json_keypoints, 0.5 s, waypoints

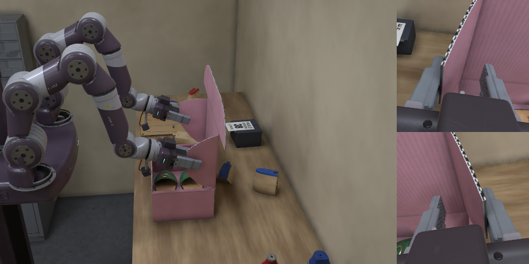R 539 -145 234, 94 8 -34, 8 -100 0, 50. L 539 157 235, 94 -9 -34, -9 -100 0, 50. Base. Camera 421 -1293 949, 10 88 -47, 99 -11 0
{"right": {"points": [426.8, -154.1, 274.6, 536.6, -109.9, 234.2, 542.3, -179.9, 234.2]}, "left": {"points": [426.6, 167.5, 275.6, 535.8, 122.5, 234.7, 542.1, 192.0, 234.6]}, "base": [0.0, 0.0, 0.000]}

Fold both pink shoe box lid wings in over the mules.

{"right": {"points": [418.5, -119.1, 274.8, 528.2, -75.0, 234.4, 534.0, -144.7, 234.5]}, "left": {"points": [417.7, 131.7, 275.9, 526.7, 86.7, 234.8, 533.1, 156.0, 234.8]}}
